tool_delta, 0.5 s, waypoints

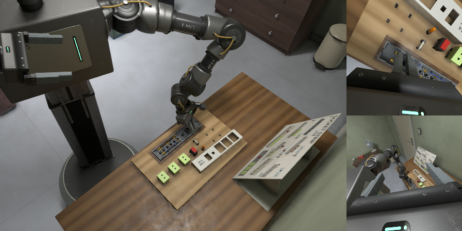R -246 465 493, 88 29 37, 36 8 -93, 110. L 125 1088 713, 33 93 -15, -45 2 -90, 10. Camera 1157, 3 81 58, 100 -3 0

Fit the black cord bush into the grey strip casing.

R500500500 L503441509484501536491
